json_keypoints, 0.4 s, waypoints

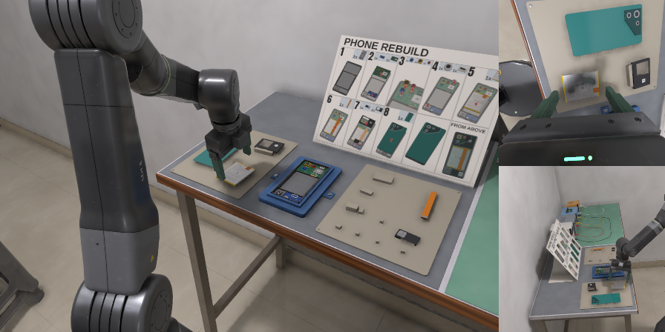R 505 126 51, 20 9 -98, 98 -8 19, 90. Base. Camera -126 -405 602, 65 50 -57, 58 -82 -6
{"arm": {"points": [480.5, 115.0, 167.9, 450.6, 129.9, 40.1, 558.7, 121.4, 61.6]}, "base": [0.0, 0.0, 0.000]}

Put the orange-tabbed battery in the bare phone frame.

{"arm": {"points": [513.9, 130.6, 140.7, 458.0, 133.8, 21.1, 568.2, 126.3, 20.4]}, "base": [0.0, -0.1, 0.000]}
